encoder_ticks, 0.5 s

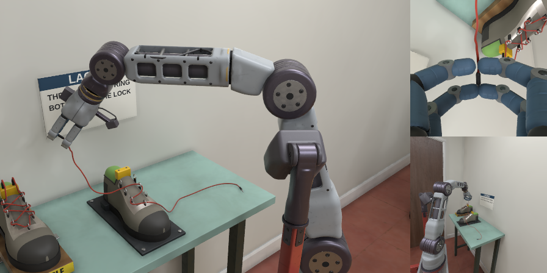R joints -51 12 79 -8 53 -89, 746 492 277, 46 39 -80, -77 63 -13, 1, tips 18 -10 129, 18 7 129, -18 7 131, -18 -7 131. Torso joints 174. Base. Camera -189 696 697, 76 -51 -41, -55 -84 2
1462,2183,2942,1957,2653,1036,1,18,-10,129,18,7,129,-18,7,131,-18,-7,131,174,0,0,2048

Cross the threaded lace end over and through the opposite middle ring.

1478,2301,2915,2007,2863,1343,0,18,-1,123,18,-7,120,-18,-11,119,-18,11,119,174,0,0,2048
